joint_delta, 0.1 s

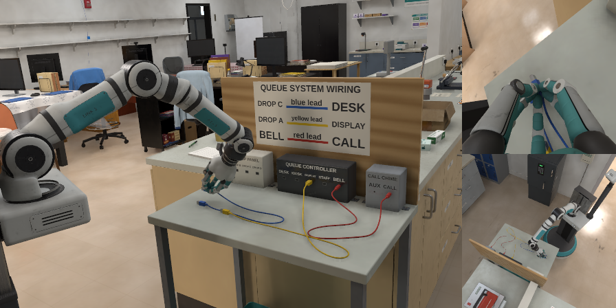R joints 2 59 73 40 70 47, 657 132 918, -21 61 -77, 26 -72 -64, 8, tips 0 -10 145, 12 -4 146, 9 9 145, -9 9 145, -12 -4 146. Torso joints 736. Base. Camera -87 -1171 1467, 52 81 -28, 82 -56 -7

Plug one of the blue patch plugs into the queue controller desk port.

R500495500499505503492t500505497i489504494m492493494r508493495l512504493 B500500500
